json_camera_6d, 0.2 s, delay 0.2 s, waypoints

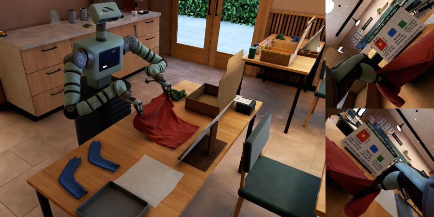R -132 31 1522, 26 91 31, 79 -1 -62, 0, tips 11 35 105, 18 43 106, 2 44 105. L 38 -89 1741, 25 92 31, -79 0 61, 0, tips 10 -36 104, 18 -40 105, 3 -41 107. Base. Camera 968, 2 -87 -50
{"right": {"position": [-0.132, 0.031, 1.522], "rotation": [0.559, -0.406, 0.723, 0.788, -0.010, -0.615], "gripper": 0.000, "thumb": [0.011, 0.035, 0.105], "index": [0.018, 0.043, 0.106], "middle": [0.002, 0.044, 0.105]}, "left": {"position": [0.038, -0.089, 1.741], "rotation": [-0.562, 0.397, -0.726, -0.789, 0.004, 0.614], "gripper": 0.000, "thumb": [0.010, -0.036, 0.104], "index": [0.018, -0.040, 0.105], "middle": [0.003, -0.041, 0.107]}, "base": [0.000, 0.000, 0.000]}

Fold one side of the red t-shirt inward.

{"right": {"position": [-0.155, 0.040, 1.537], "rotation": [0.560, -0.404, 0.724, 0.783, -0.029, -0.622], "gripper": 0.000, "thumb": [0.018, 0.073, 0.083], "index": [0.015, 0.019, 0.092], "middle": [0.004, 0.032, 0.099]}, "left": {"position": [0.015, -0.081, 1.755], "rotation": [-0.562, 0.397, -0.726, -0.798, -0.029, 0.602], "gripper": 0.000, "thumb": [0.018, -0.070, 0.083], "index": [0.014, -0.016, 0.090], "middle": [0.005, -0.026, 0.097]}, "base": [0.000, 0.000, 0.000]}
